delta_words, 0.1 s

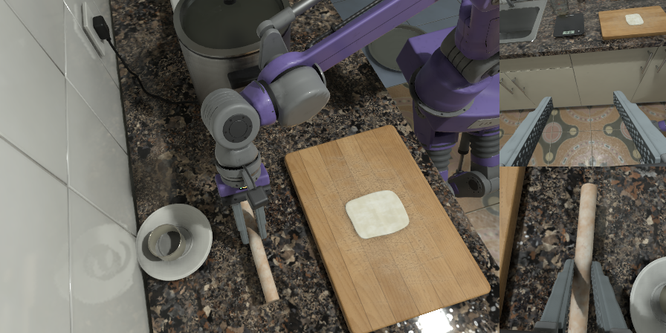R -36 594 176, 8 90 -43, -96 -4 -27, 22. L 836 378 121, -75 61 -25, -31 2 95, 80. Camera 1551, -6 88 47, 100 7 0

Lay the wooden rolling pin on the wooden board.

R right 19 up 33 away 18 tipaway 0 close 6 L right 0
